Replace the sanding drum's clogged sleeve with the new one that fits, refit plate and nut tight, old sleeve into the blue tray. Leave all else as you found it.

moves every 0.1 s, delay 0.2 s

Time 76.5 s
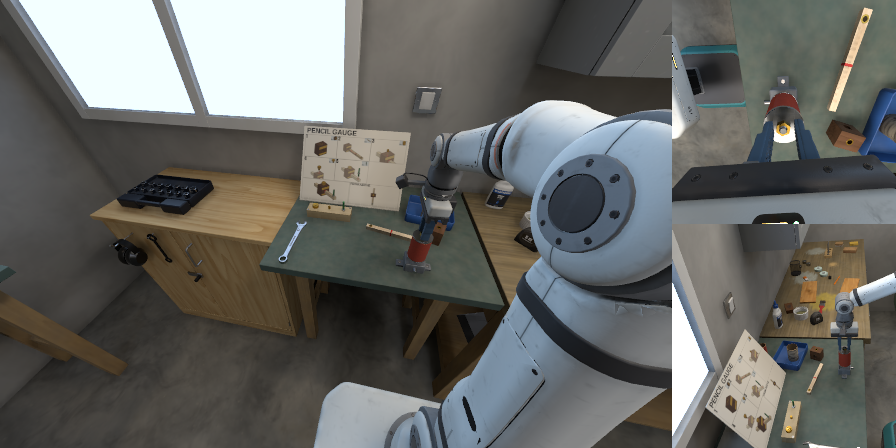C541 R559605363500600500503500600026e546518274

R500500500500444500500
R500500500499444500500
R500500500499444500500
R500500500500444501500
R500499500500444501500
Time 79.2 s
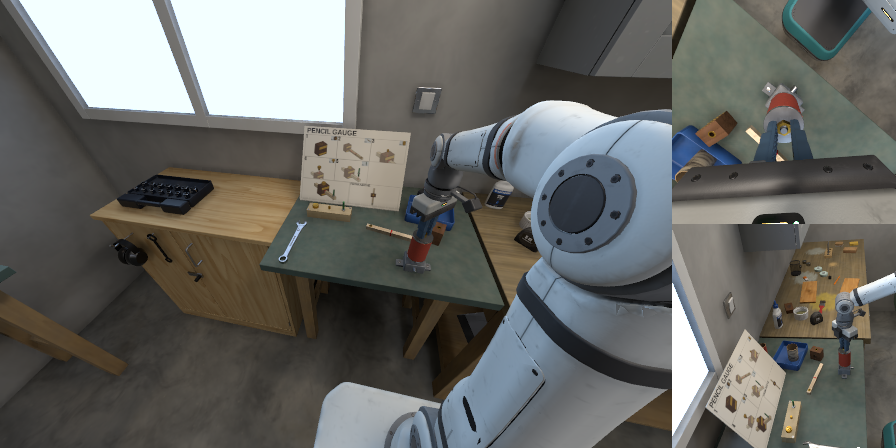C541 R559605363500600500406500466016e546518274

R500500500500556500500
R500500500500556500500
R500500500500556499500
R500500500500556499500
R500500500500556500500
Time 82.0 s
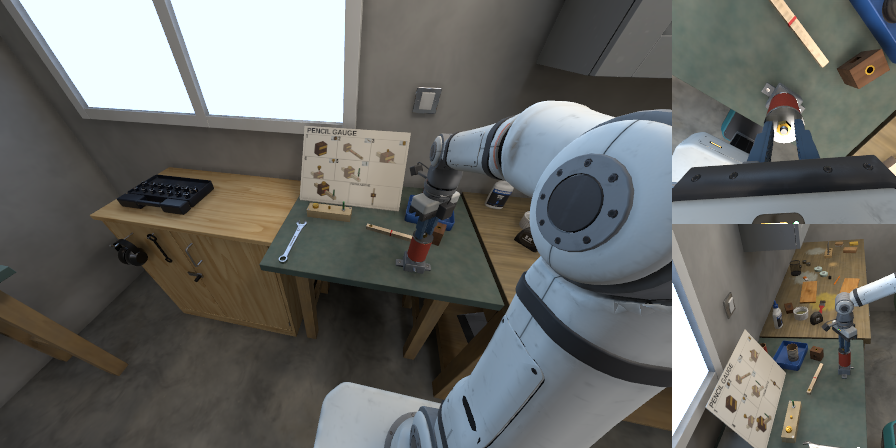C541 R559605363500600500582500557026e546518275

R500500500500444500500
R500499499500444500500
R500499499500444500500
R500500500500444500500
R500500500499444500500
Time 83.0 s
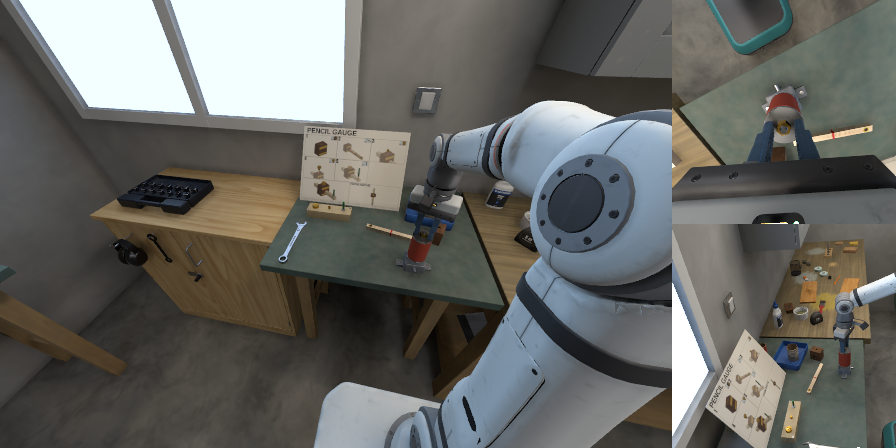C541 R559605363500600500410500543026e546518275

R500500500500444500500
R500499500500444500500
R500500500500444500500
R500500500500448500500
R500500500500467500500
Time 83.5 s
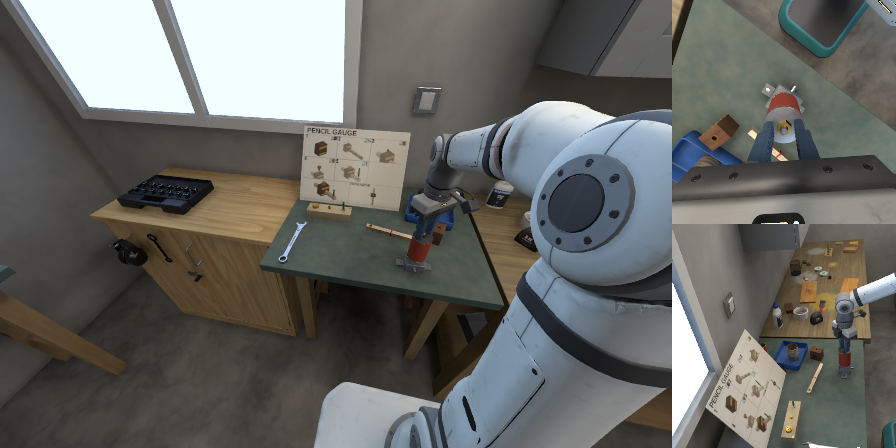C541 R559605363500600500424500435026e546518275

R500499500500488500500
hold
R500500500500500500474
hold
hold
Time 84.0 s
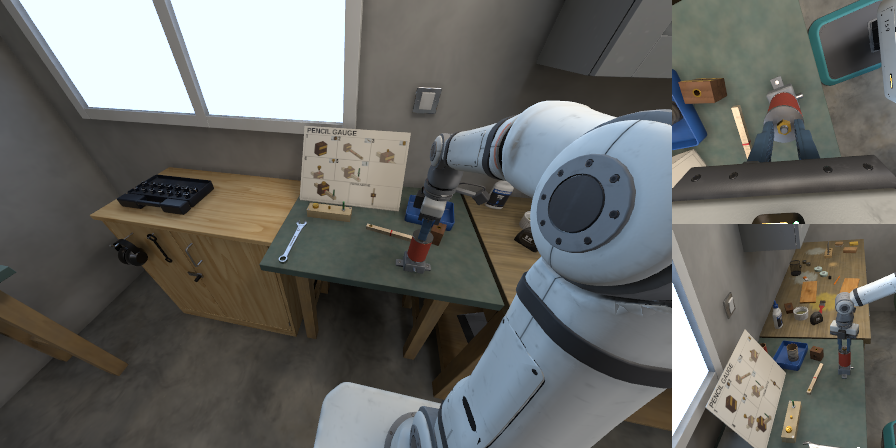C541 R559605363500600500455500411026e546518275

hold
hold
hold
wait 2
R501500500500522500500
R501500500500544500500
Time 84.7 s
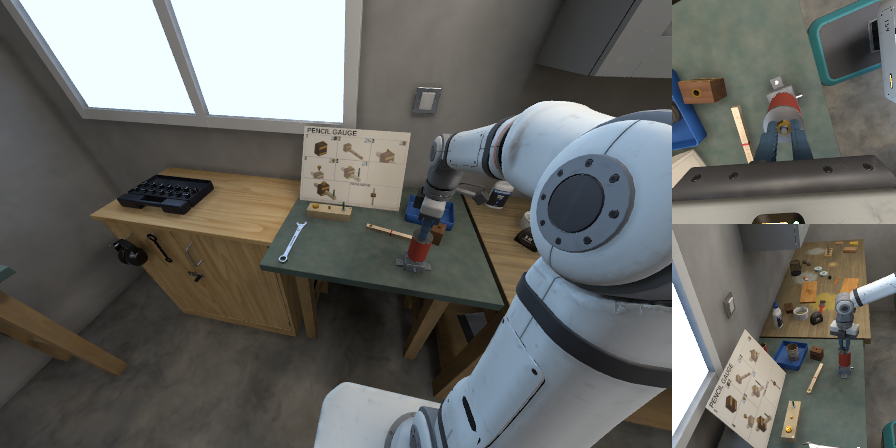C541 R559605363500600500455500411016e546518275

R501500500500552500500
R500500500500553499500
R500500500500553499500
R500500500500553500500
R500500499500553500500
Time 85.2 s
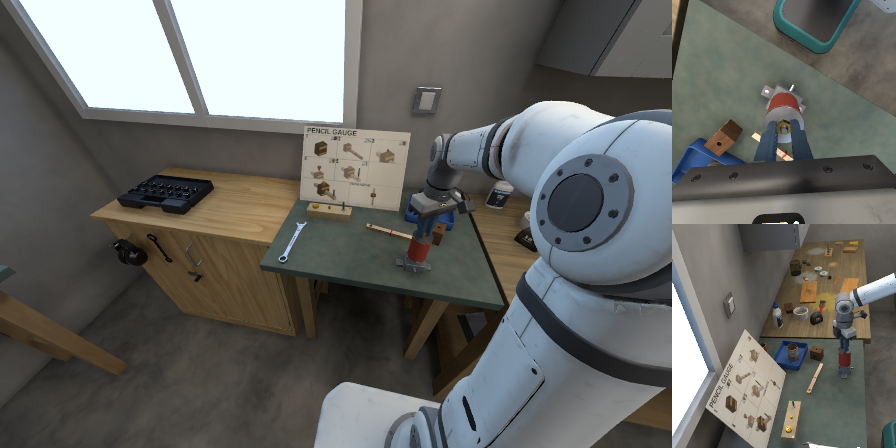C541 R559605363500600500402500480016e546518275

R500500499500553500500
R500500499500553500500
R500500500500553499500
R500500500500553499500
R499500500500552500500
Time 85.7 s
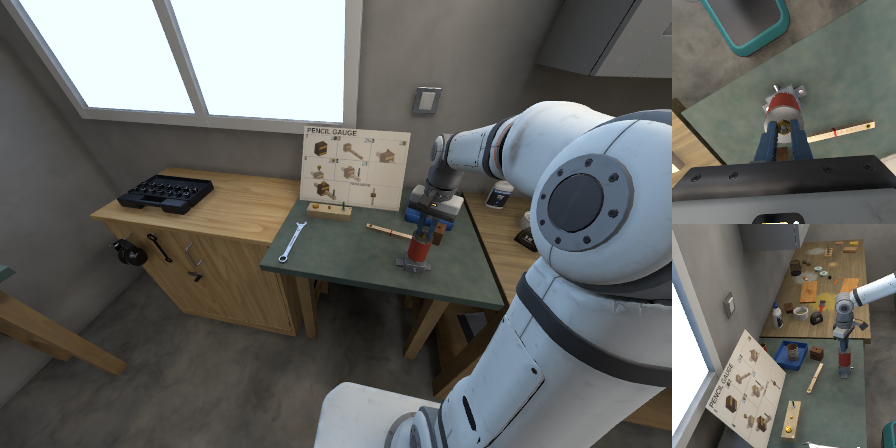C541 R559605363500600500430500571016e546518275

R499500500500552500500
R499500500500553500500
R499500500500553500500
R499500500500553499500
R499500500500553499500
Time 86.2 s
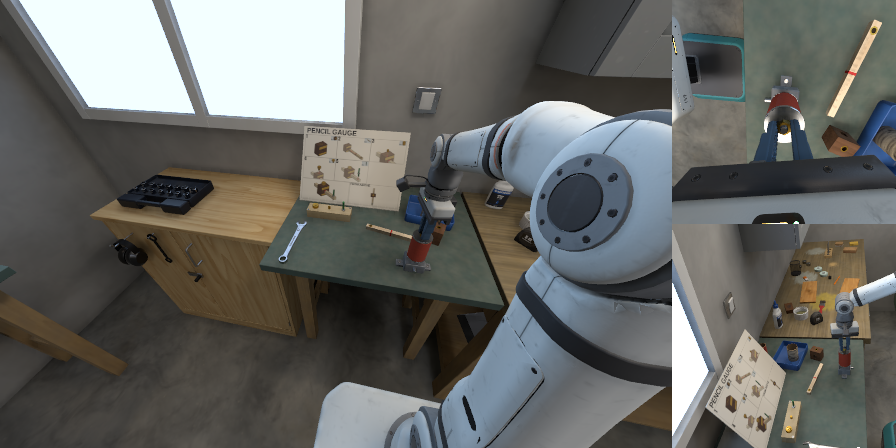C541 R559605363500600500520500598016e546518275

R499500501500553500500
R499500501501553500500
R499500501501549500500
R500500501500531500500
R500500501500513500500
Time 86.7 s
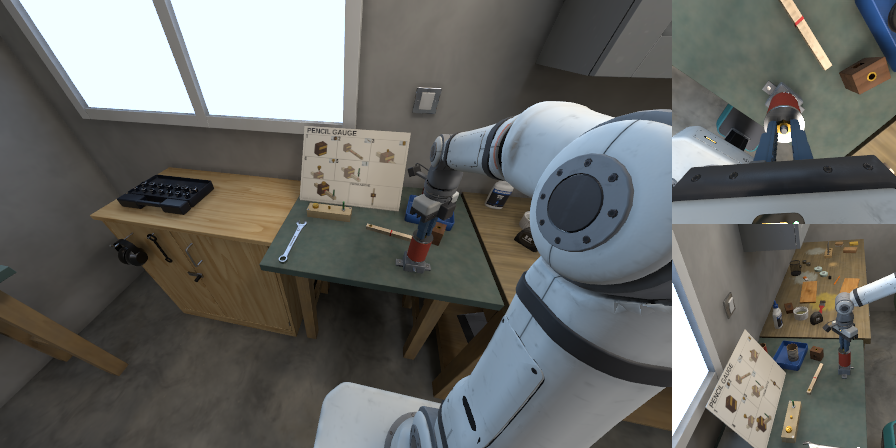C541 R559605363500600500592500540016e546518275

hold
hold
R500500500500501500511
hold
hold
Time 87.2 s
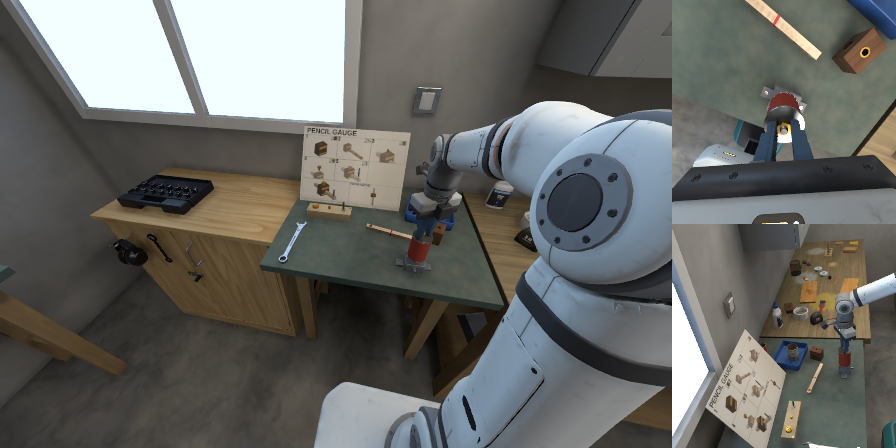C541 R559605363500600500595500530018e546518275

hold
R500498500500500500540
R500491500500500500540
R500481499500500500540
R499467497500500500540
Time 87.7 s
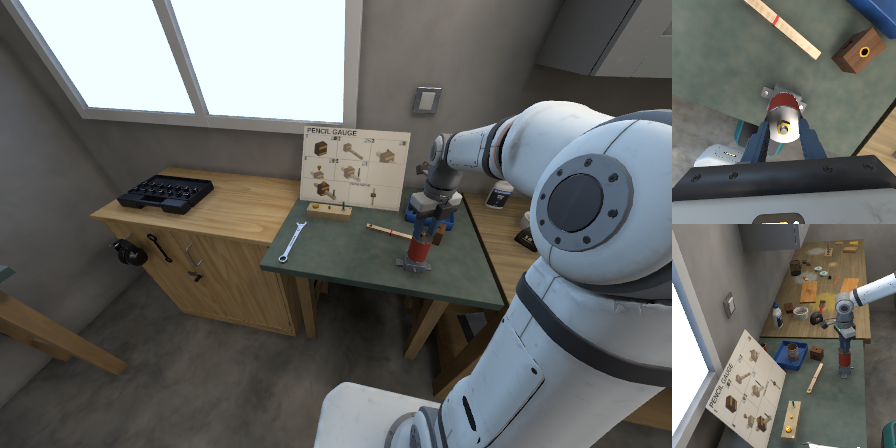C541 R559605363500600500595500530041e546518275

R499455493500500500540
R498451486500500500540
R497454480500500500537
R497465483
R498477489
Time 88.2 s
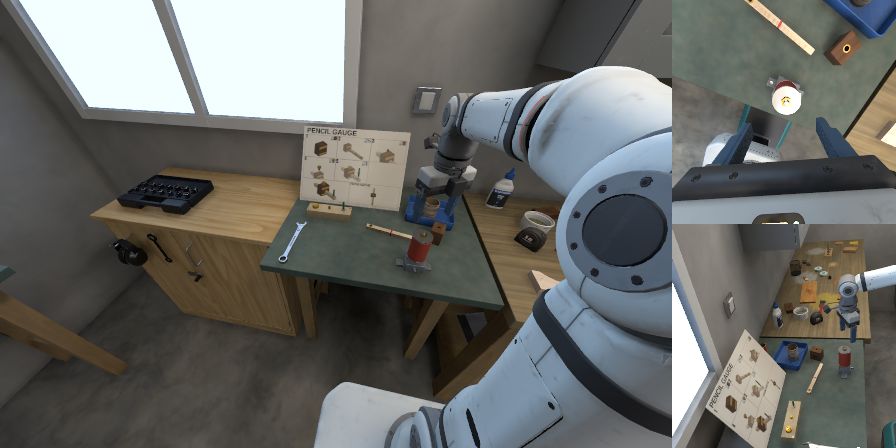C541 R558584358500600500595500530086e545517268

R500490495
hold
R500500500
hold
hold
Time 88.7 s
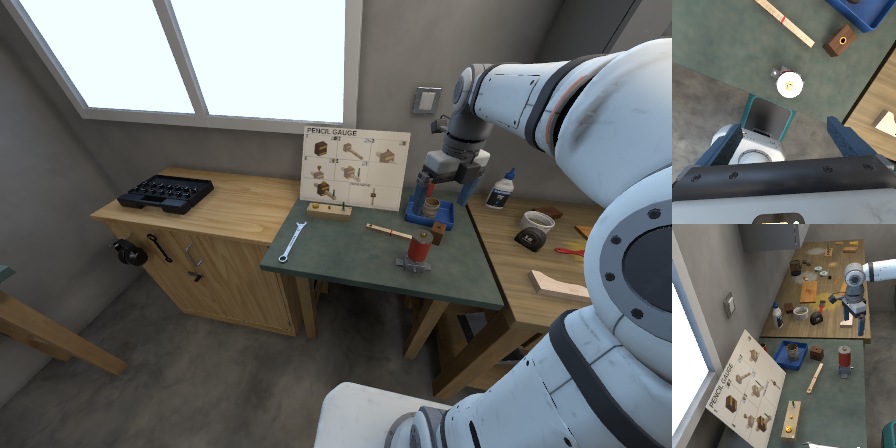C541 R558576354500600500595500530110e544516261

hold
hold
hold
hold
hold
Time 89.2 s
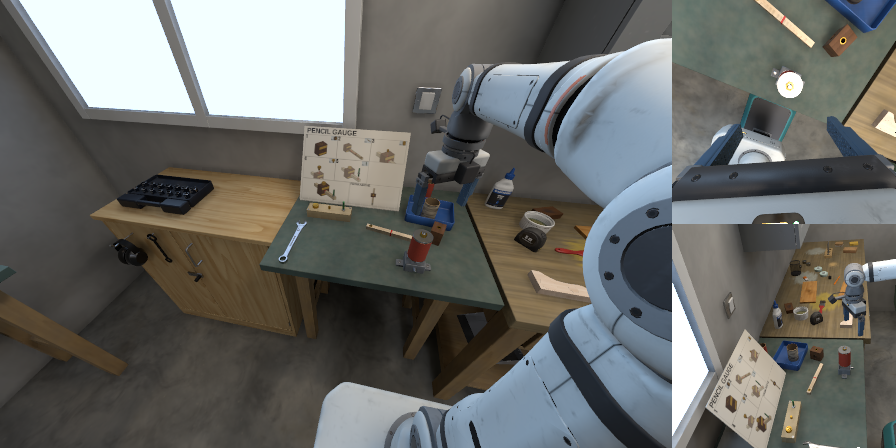C541 R558576354500600500595500530110e544516262

hold
hold
